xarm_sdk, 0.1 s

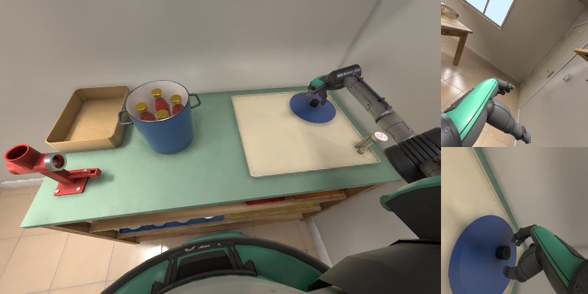R 619 -559 68, 3 -45 -89, 100 7 0, 55, tips 15 12 124, 24 82 126, 7 82 125, -10 40 66, -22 39 60. L 276 613 256, 83 46 -32, 48 -87 -1, 96, tips 15 12 123, 21 -106 124, 4 -106 125, -13 -107 122, -28 -104 102. Base. Camera 104 -14 542, 56 -11 -82, -18 -98 1
right.set_servo_cartesian([618.5, -558.6, 67.6, -180.0, 27.0, 94.3])
right.set_gripper_position(488)
right.move_thumb(15.0, 11.8, 124.4)
right.move_index(24.0, 82.3, 125.5)
right.move_middle(6.6, 81.6, 125.0)
right.move_ring(-9.8, 40.3, 66.0)
right.move_little(-21.5, 38.8, 59.6)
left.set_servo_cartesian([276.4, 612.9, 255.7, -178.2, -71.0, 27.3])
left.set_gripper_position(850)
left.move_thumb(15.0, 12.0, 123.1)
left.move_index(21.1, -105.7, 124.2)
left.move_middle(4.0, -106.2, 125.3)
left.move_ring(-12.6, -106.9, 121.5)
left.move_little(-28.1, -104.4, 102.2)
base.move(0.0, 0.0, 0.0)

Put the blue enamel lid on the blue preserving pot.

right.set_servo_cartesian([618.7, -558.5, 65.4, -180.0, 27.0, 94.3])
right.set_gripper_position(425)
right.move_thumb(14.9, 18.8, 124.4)
right.move_index(24.0, 77.3, 125.6)
right.move_middle(6.6, 76.7, 125.0)
right.move_ring(-9.9, 40.3, 65.4)
right.move_little(-21.3, 38.8, 59.7)
base.move(-0.1, 0.1, 0.0)
